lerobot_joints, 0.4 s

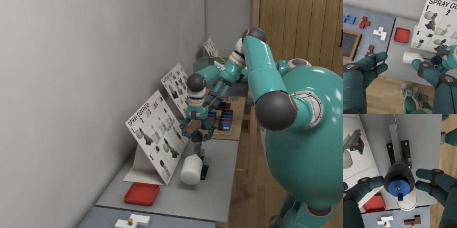R joints 105 12 -68 78 91 -96 -91, 394 141 160, 1 0 -100, -100 2 -1, 51, tips 0 -34 134, 12 34 134, -12 34 134. L joints 83 104 -13 139 -69 105 -11, 299 313 386, 55 15 -82, 27 -96 1, 43, tips 0 31 145, 12 -30 147, -12 -30 147. Torso joints 475. Base. Camera 51 1270 739, 34 -86 -37, -94 -35 -5
{"right_j1.pos": 104.6, "right_j2.pos": 11.9, "right_j3.pos": -67.7, "right_j4.pos": 77.9, "right_j5.pos": 90.6, "right_j6.pos": -95.5, "right_j7.pos": -91.2, "right_grip.pos": 40, "right_thumb_x.pos": 0.0, "right_thumb_y.pos": -34.3, "right_thumb_z.pos": 133.8, "right_index_x.pos": 11.5, "right_index_y.pos": 33.6, "right_index_z.pos": 133.5, "right_middle_x.pos": -11.5, "right_middle_y.pos": 33.6, "right_middle_z.pos": 133.7, "left_j1.pos": 83.4, "left_j2.pos": 104.4, "left_j3.pos": -13.3, "left_j4.pos": 139.1, "left_j5.pos": -68.6, "left_j6.pos": 105.4, "left_j7.pos": -10.7, "left_grip.pos": 34, "left_thumb_x.pos": 0.0, "left_thumb_y.pos": 30.6, "left_thumb_z.pos": 145.3, "left_index_x.pos": 11.5, "left_index_y.pos": -30.0, "left_index_z.pos": 146.7, "left_middle_x.pos": -11.5, "left_middle_y.pos": -30.0, "left_middle_z.pos": 146.7, "t1.pos": 474.8, "forward.pos": 0.0, "left.pos": 0.0, "turn_left.pos": 0.0}

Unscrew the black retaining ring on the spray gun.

{"right_j1.pos": 104.8, "right_j2.pos": 11.6, "right_j3.pos": -68.0, "right_j4.pos": 77.3, "right_j5.pos": 90.6, "right_j6.pos": -95.3, "right_j7.pos": -41.3, "right_grip.pos": 42, "right_thumb_x.pos": 0.0, "right_thumb_y.pos": -34.9, "right_thumb_z.pos": 133.3, "right_index_x.pos": 11.5, "right_index_y.pos": 34.2, "right_index_z.pos": 134.1, "right_middle_x.pos": -11.5, "right_middle_y.pos": 34.3, "right_middle_z.pos": 134.2, "left_j1.pos": 83.3, "left_j2.pos": 104.2, "left_j3.pos": -13.5, "left_j4.pos": 139.1, "left_j5.pos": -68.8, "left_j6.pos": 105.4, "left_j7.pos": -10.7, "left_grip.pos": 35, "left_thumb_x.pos": 0.0, "left_thumb_y.pos": 30.9, "left_thumb_z.pos": 145.3, "left_index_x.pos": 11.5, "left_index_y.pos": -29.6, "left_index_z.pos": 146.2, "left_middle_x.pos": -11.5, "left_middle_y.pos": -29.6, "left_middle_z.pos": 146.2, "t1.pos": 475.4, "forward.pos": -0.2, "left.pos": 0.0, "turn_left.pos": 0.0}
